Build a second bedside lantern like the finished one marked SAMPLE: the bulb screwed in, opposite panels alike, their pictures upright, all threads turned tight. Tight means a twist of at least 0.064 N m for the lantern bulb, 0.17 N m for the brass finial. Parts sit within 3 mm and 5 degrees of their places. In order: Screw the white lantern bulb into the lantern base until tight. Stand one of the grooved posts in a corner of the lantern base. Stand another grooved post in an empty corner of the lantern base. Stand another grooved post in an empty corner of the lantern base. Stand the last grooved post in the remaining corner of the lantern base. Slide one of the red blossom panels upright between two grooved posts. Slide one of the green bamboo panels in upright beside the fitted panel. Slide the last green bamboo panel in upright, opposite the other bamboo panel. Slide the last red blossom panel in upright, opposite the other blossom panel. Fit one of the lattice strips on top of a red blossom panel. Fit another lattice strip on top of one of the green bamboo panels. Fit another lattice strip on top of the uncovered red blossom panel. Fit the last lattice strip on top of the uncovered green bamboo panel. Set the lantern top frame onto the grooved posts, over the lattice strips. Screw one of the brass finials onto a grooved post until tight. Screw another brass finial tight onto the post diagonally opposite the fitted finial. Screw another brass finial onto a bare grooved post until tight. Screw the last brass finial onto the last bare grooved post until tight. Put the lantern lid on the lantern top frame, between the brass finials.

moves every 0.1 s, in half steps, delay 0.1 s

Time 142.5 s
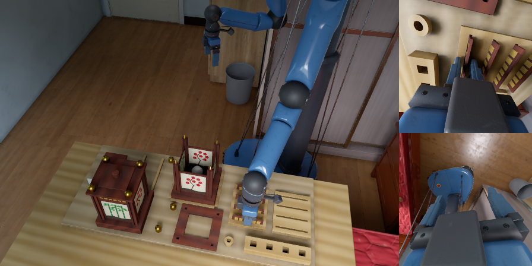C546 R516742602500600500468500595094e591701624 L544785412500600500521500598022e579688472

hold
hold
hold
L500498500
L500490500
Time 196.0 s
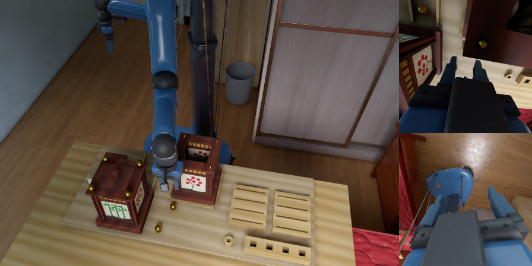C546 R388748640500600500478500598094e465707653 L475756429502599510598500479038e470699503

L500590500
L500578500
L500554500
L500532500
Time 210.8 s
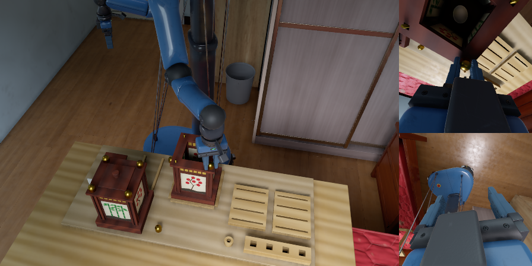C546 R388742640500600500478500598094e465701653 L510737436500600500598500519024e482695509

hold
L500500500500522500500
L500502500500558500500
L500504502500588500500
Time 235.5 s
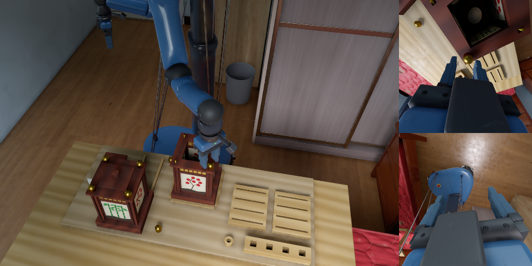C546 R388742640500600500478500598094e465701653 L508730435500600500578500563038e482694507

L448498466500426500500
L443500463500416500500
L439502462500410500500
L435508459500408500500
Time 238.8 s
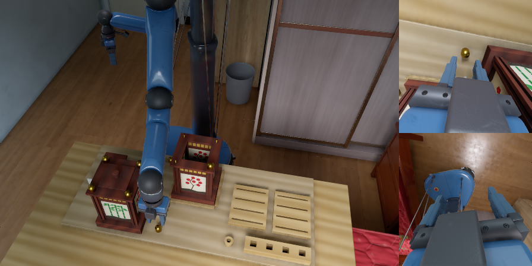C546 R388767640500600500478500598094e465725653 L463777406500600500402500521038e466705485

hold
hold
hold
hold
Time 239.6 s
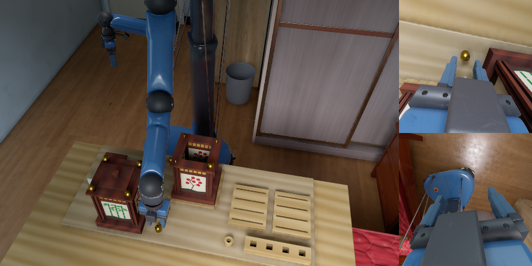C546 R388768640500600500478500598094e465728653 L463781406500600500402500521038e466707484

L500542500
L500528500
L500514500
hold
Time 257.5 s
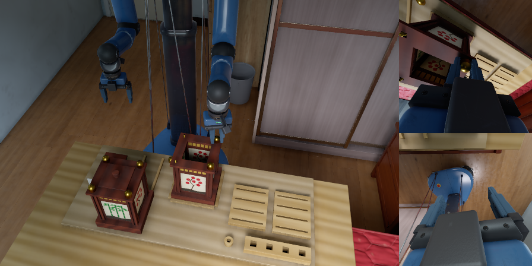C546 R416742527500600500400500503094e422701605 L517738467501600500600499510023e525695544

hold
L500498500500494502500
L500498500500462500500
L500498500500428500500
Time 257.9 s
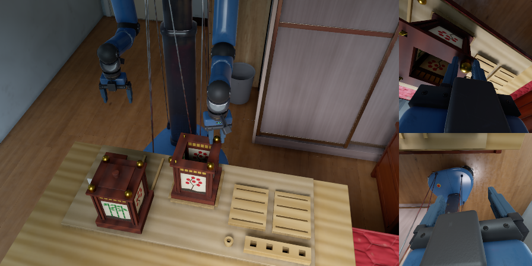C546 R416742527500600500400500503094e422701605 L517738467500600500599500516031e525696545

L500496500500404500500
L502496500500390500500
L500498500500384500500
L500498500500384500500
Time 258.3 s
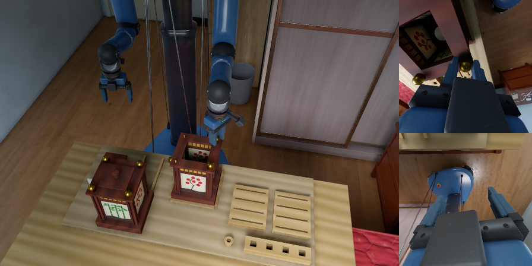C546 R416742527500600500400500503094e422701605 L517737466500600500561500580031e525695544

L500498500500384500500
L500498500500384500500
L500498502500386500500
L500496502500386500500
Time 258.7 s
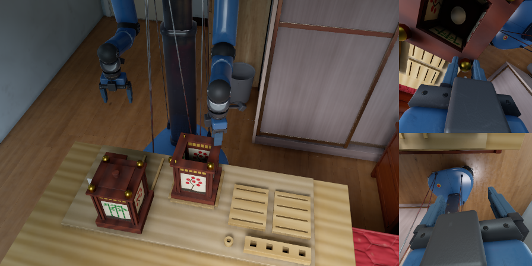C546 R416742527500600500400500503094e422701605 L517737466500600500476500597031e525695544

L500498500500384500500
L500498500500384500500
L500498500500384500500
L500498500500384500500
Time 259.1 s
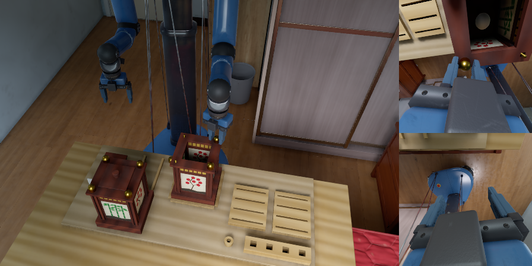C546 R416742527500600500400500503094e422701605 L517736467500600500409500542031e525695544

L500500500500384500500
L500500500500384500500
L500500500500384500500
L500500500500384500500
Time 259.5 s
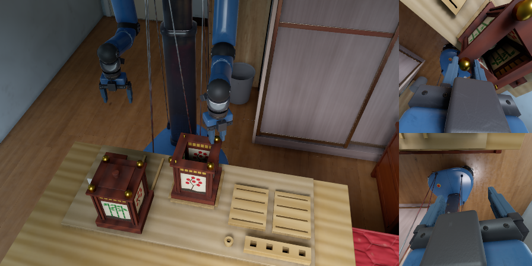C546 R416742527500600500400500503094e422701605 L517736466500600500411500455031e525695544

L500500500500386500500
L500498500500386500500
L500498502500384500500
L500500502498384500500
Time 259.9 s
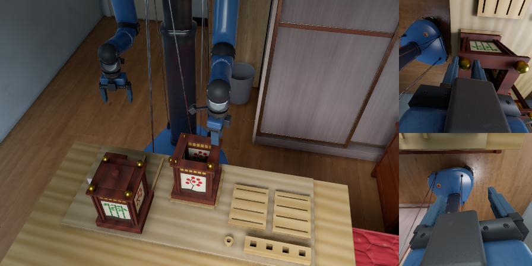C546 R416742527500600500400500503094e422701605 L517736466500600500478500402031e525695544

L500500500498384500500
L500500500500384500500
L500500500500384500500
L500500500500388500500
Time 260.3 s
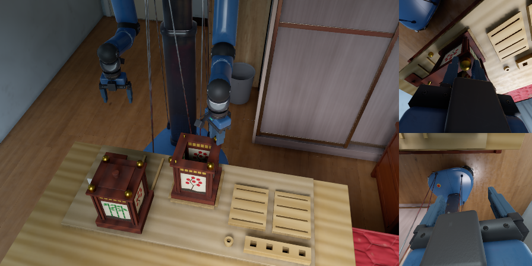C546 R416742527500600500400500503094e422701605 L517736467500600500563500422031e525695544

L500500500500412500500
L500500500500440500469
L500498500500468500500
hold
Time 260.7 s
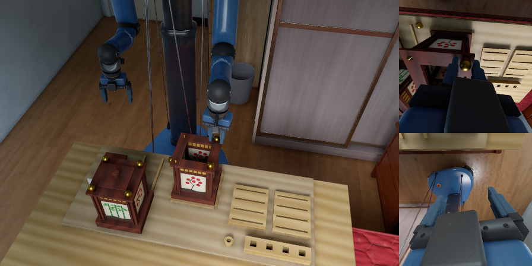C546 R416742527500600500400500503094e422701605 L517737466500600500596500471031e525695544

hold
hold
hold
L500500500500508500500
L500502500500540500500
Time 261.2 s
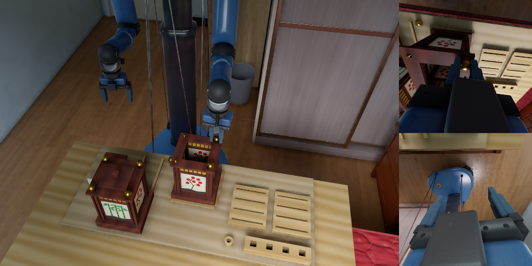C546 R416742527500600500400500503094e422701605 L517736466500600500596500472024e525695544

L500504502500576500500
L500506502500598500500
L500508500500610500500
L500508500500616500500
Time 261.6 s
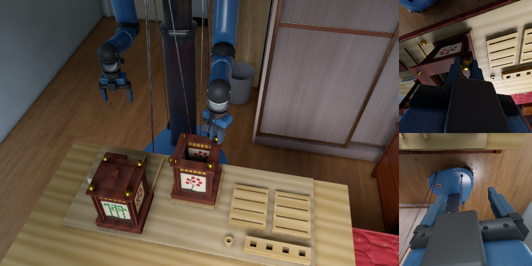C546 R416742527500600500400500503094e422701605 L517736467500600500571500429024e525695544

L500508500500618500500
L500508500500618500500
L500508500500616500500
L500508500500616502500
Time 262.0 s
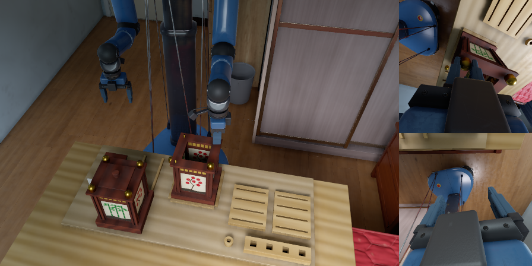C546 R416742528500600500400500503094e422701605 L517736466500600500489500401024e525695544

L500508500500618502500
L500508500500618500500
L500508500500616500500
L500508500500616500500
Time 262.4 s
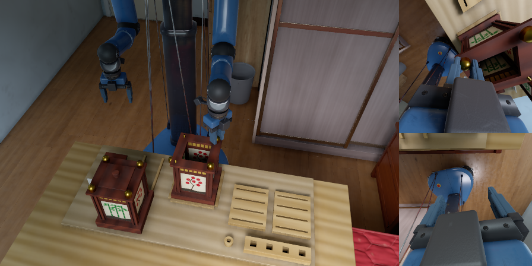C546 R416742528500600500400500503094e422701605 L517737466500600500416500446024e525695544

L500508500500616500500
L500508502502618500500
L500508502502616500500
L500508500500616500500
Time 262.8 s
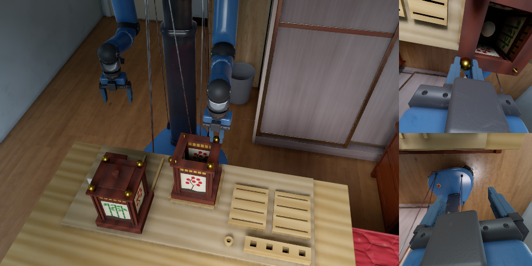C546 R416742528500600500400500503094e422701605 L517737466500600500405500532024e525695544

L500508500500616500500
L500508502500618500500
L500508502500618500500
L500508500500616500500
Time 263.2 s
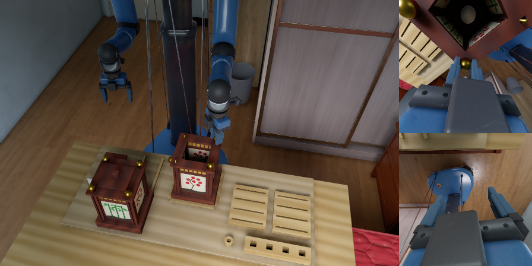C546 R416742528500600500400500503094e422701605 L517737466500600500465500594024e525695544

L500508500500616500500
L500508500500616500500
L500508500500618500500
L500508500500618500500
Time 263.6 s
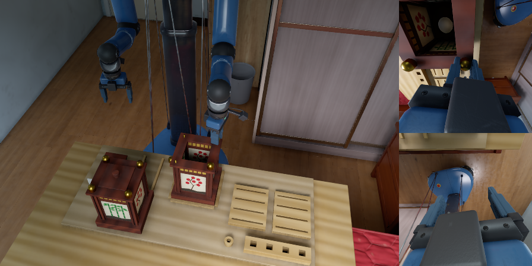C546 R416742528500600500400500503094e422701605 L517737466500600500551500586024e525695544

L500508502500612500500
L500508502500588500500
L500508500500562500500
L500508500500534502500
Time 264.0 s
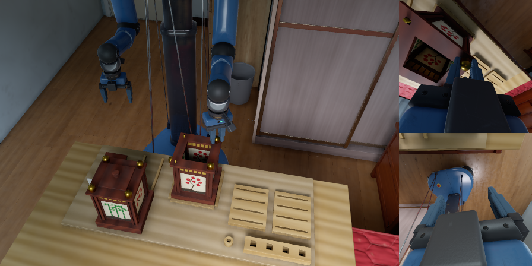C546 R416742527500600500400500503094e422701605 L517737466500600500597500523024e525695544

hold
hold
L500508502500500500510
L500508502500500500507
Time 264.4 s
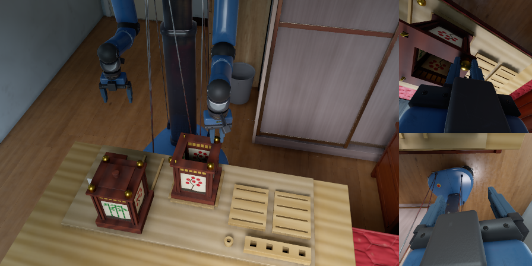C546 R416742528500600500400500503094e422701605 L517737466500600500600500508024e525695544

hold
hold
L500506500
hold
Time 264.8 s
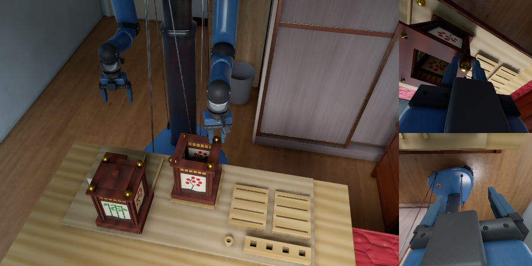C546 R416742527500600500400500503094e422701605 L517738467500600500600500508031e525696544

L500498500500494500500
L500498502500460500500
L500498500500424500500
L500498500500400500500
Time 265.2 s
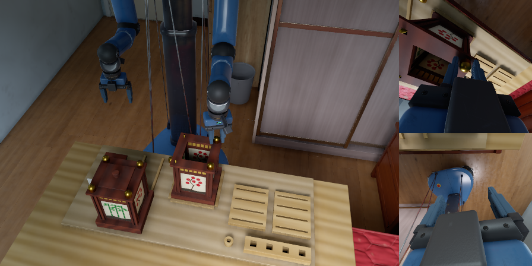C546 R416742527500600500400500503094e422701605 L517738467500600500598500521031e525695544

L500498500500390500500
L500498500500386500500
L500498500500384500500
L500498500500384500500
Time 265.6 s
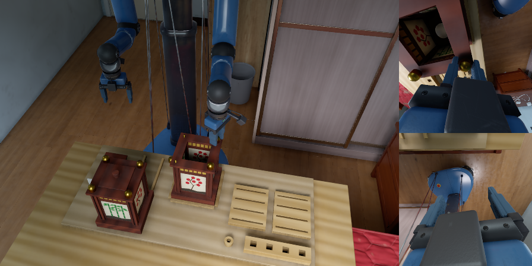C546 R416742527500600500400500503094e422701605 L517737466500600500551500586031e525695544

L500498502500384500500
L500498502500384500500
L500498500500384500500
L500498500500384500500
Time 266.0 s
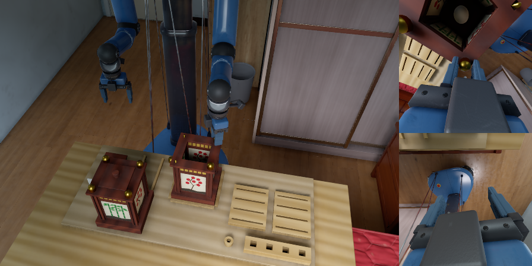C546 R416742527500600500400500503094e422701605 L517737467500600500465500594031e525695544

L500498500500386500500
L500500500500384500500
L500500500500384500500
L500500500500384500500
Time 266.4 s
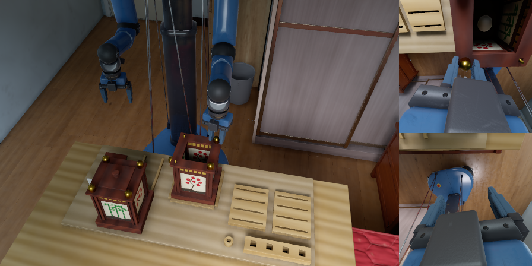C546 R416742527500600500400500503094e422701605 L517737466500600500405500532031e525695544

L500500500500384500500
L500500500500384500500
L500498500500384500500
L500498502500384500500
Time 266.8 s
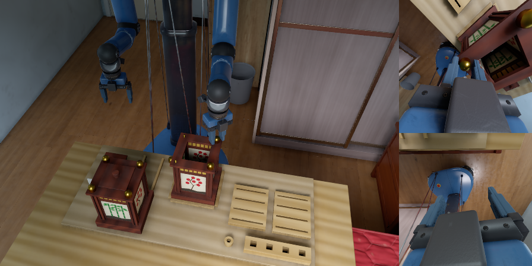C546 R416742527500600500400500503094e422701605 L517737466500600500416500446031e525695544

L500500502500384500500
L500500500500384500500
L500500500500384500500
L500500500498384500500
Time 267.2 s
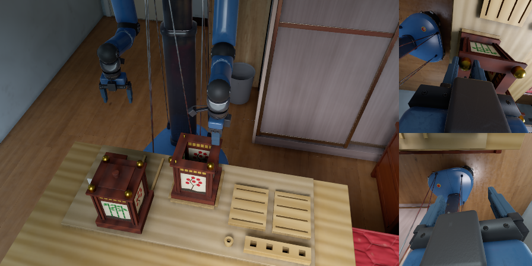C546 R416742527500600500400500503094e422701605 L517737467500600500490500401031e525695544

L500500500498384500500
L500500500500386500500
L500500500500390500500
L500498500500412500500
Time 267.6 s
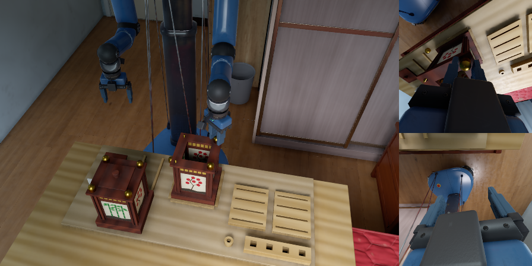C546 R416742527500600500400500503094e422701605 L517737466500600500571500430031e525695544

L500498500500438500469
L500500500500468500500
hold
hold
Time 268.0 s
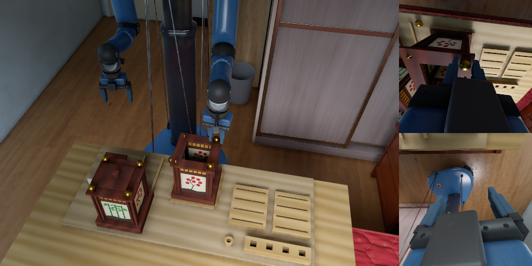C546 R416742527500600500400500503094e422701605 L517737466500600500596500472031e525695544

hold
L500500502500500500500
L500500502500506500500
L500500500500540500500
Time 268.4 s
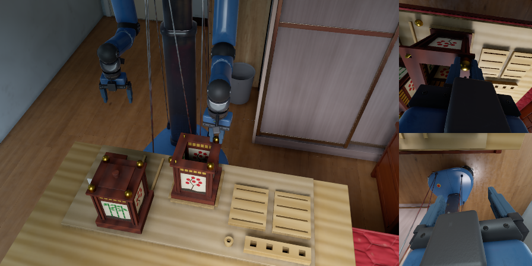C546 R416742527500600500400500503094e422701605 L517737466500600500596500472023e525695544

L500502500500576500500
L500504500500598500500
L500506500500610500500
L500508500500616500500
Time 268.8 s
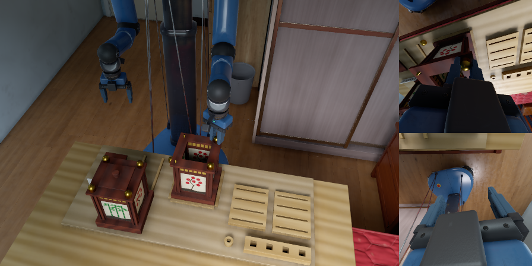C546 R416742527500600500400500503094e422701605 L517737466500600500570500429023e525695544

L500508500500616500500
L500508500500616500500
L500508500500616500500
L500506500500616500500
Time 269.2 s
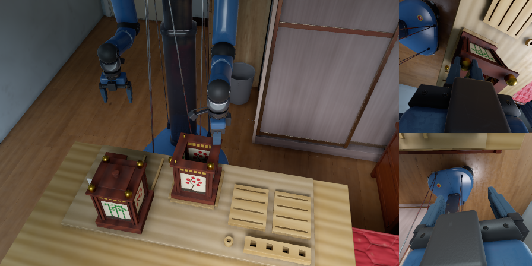C546 R416742528500600500400500503094e422701605 L517737466500600500489500401023e525695544

L500506500500616500500
L500506500500616500500
L500506500500616500500
L500506500500616500500
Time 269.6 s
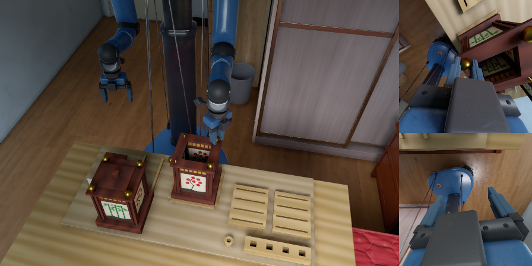C546 R416742527500600500400500503094e422701605 L517737466500600500416500446023e525695544

L500506500500616500500
L500506500500616500500
L500506500502616500500
L500506500502616500500
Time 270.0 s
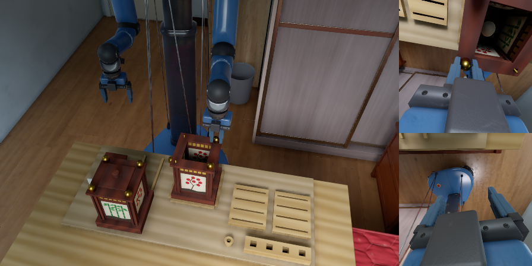C546 R416742527500600500400500503094e422701605 L517737466500600500405501532023e525695544

L500506500500616500500
L500506502500616500500
L500506502500616500500
L500506500500616500500
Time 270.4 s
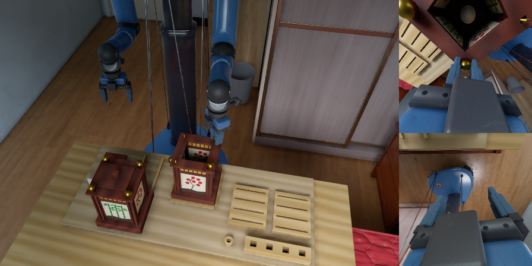C546 R416742527500600500400500503094e422701605 L517737466500600500466500594023e525695544

L500506500500616500500
L500506500500616500500
L500506500500614500500
L500506500500614500500
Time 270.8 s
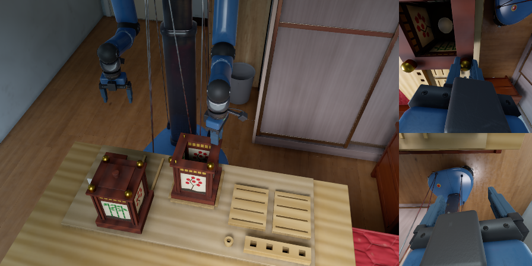C546 R416742527500600500400500503094e422701605 L516737466500600500552500585023e525695544

L500506500500612500500
L500506502500590500500
L500506502500560502500
L502506500500532502500
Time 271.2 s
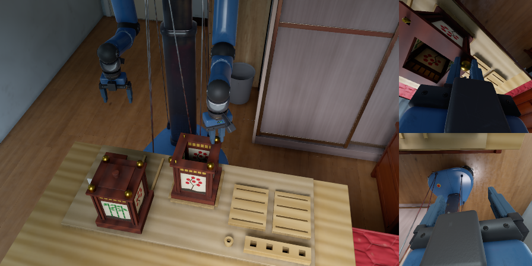C546 R416742527500600500400500503094e422701605 L516737466501600500597499522023e524695544

hold
L500506502
L500506502500500500500
hold
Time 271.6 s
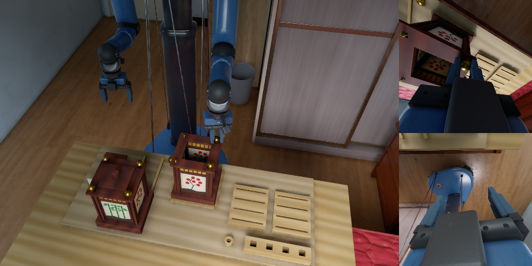C546 R416742527500600500400500503094e422701605 L517737466500600500600500508023e525695544

L500506500500498500510
L500506500500498500508
hold
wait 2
L500500500
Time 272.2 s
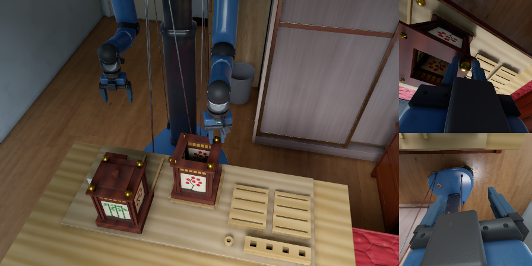C546 R416742527500600500400500503094e422701605 L517738467500600500600500508031e525695544

L500498502500494500500
L500498502500460500500
L500498500500424500500
L500498498500402500500
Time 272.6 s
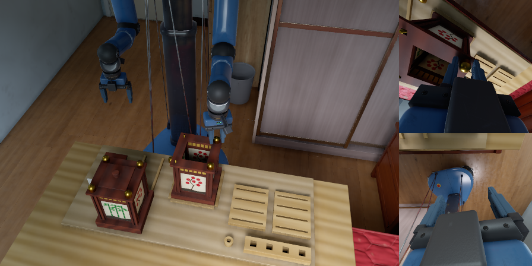C546 R416742527500600500400500503094e422701605 L517738467500600500598500521031e525695544

L500498498500390500500
L500498500500384500500
L500498502500384500500
L500498502500384500500
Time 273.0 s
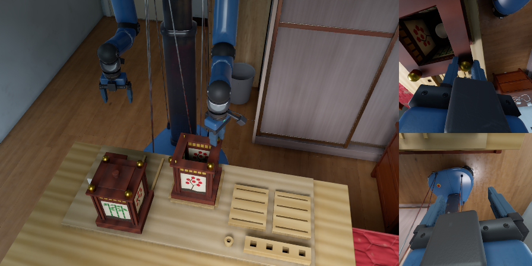C546 R416742527500600500400500503094e422701605 L517737466500600500551500586031e525695544

L500498500500384500500
L500498500500384500500
L500498500500386500500
L500498500500386500500
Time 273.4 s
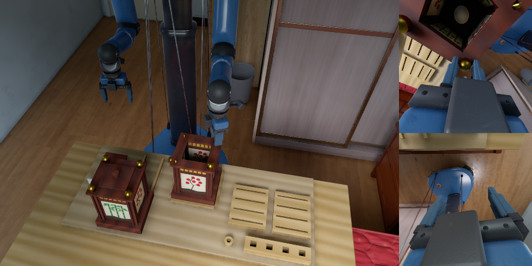C546 R416742527500600500400500503094e422701605 L517737466500600500465500594031e525695544

L500498500500384500500
L500500502502384500500
L500500502500384500500
L500500500500384500500
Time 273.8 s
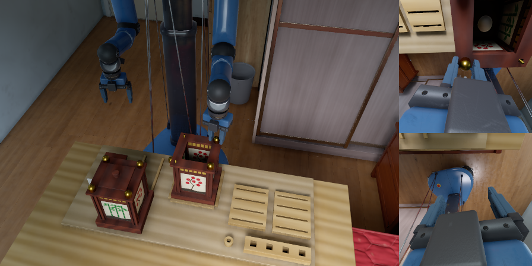C546 R416742527500600500400500503094e422701605 L517737467500600500405500532031e525695544

L500500500500384500500
L500498500500384500500
L500500500500386500500
L500500500500384500500
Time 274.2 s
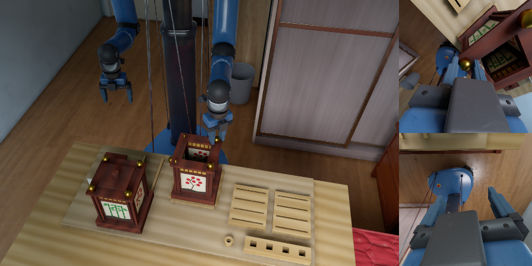C546 R416742527500600500400500503094e422701605 L517737467500600500416500446031e525695544

L500500500500384500500
L500498500500384500500
L500498500500386500500
L500500500500384500500
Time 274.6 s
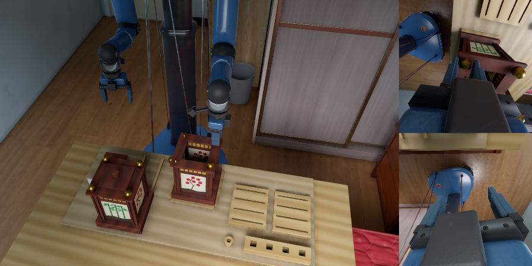C546 R416742527500600500400500503094e422701605 L517737466500600500490500401031e525695544

L500500500500384500500
L500500500500384500500
L500500500500390498500
L500500502500412498500
